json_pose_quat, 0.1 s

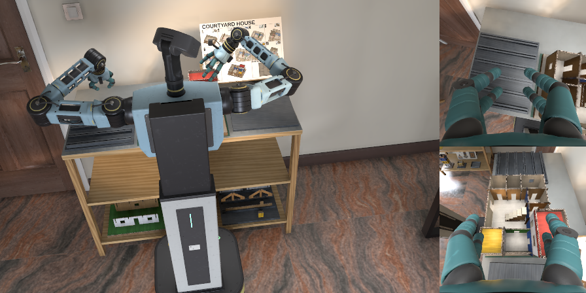R 440 -139 285, -1 71 -71, 100 0 -1, 107, tips 19 -62 133, 19 61 133, -19 62 133, -19 -62 133. L 450 338 261, 52 9 -85, 18 -98 0, 35, tips 19 26 131, 19 -26 131, -19 -26 131, -19 26 131. Base. Camera -1292 -37 1307, 76 -6 -65, -12 -99 -4
{"right": {"position": [0.440, -0.139, 0.285], "rotation": [0.275, -0.654, -0.652, -0.268], "gripper": 0.107, "thumb": [0.019, -0.062, 0.133], "index": [0.019, 0.061, 0.133], "middle": [-0.019, 0.062, 0.133], "ring": [-0.019, -0.062, 0.133]}, "left": {"position": [0.450, 0.338, 0.261], "rotation": [0.024, -0.958, -0.085, -0.274], "gripper": 0.035, "thumb": [0.019, 0.026, 0.131], "index": [0.019, -0.026, 0.131], "middle": [-0.019, -0.026, 0.131], "ring": [-0.019, 0.026, 0.131]}, "base": [0.000, 0.000, 0.000]}

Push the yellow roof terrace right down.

{"right": {"position": [0.396, -0.137, 0.253], "rotation": [0.291, -0.663, -0.642, -0.252], "gripper": 0.092, "thumb": [0.019, -0.054, 0.134], "index": [0.019, 0.048, 0.136], "middle": [-0.019, 0.048, 0.136], "ring": [-0.019, -0.048, 0.136]}, "left": {"gripper": 0.036}}
